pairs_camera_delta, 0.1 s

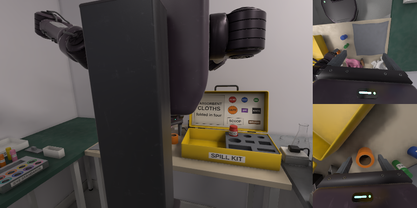R 102 187 992, 6 97 22, -87 16 -47, 80. L -200 -56 928, 5 97 22, -86 -6 50, 110. Base. Camera 450, -5 -97 -22

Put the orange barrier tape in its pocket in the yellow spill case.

R: position x=+0 y=+6 z=+1 rotation rx=-0.1 ry=+0.5 rz=+0.1 | L: position x=+0 y=+0 z=+0
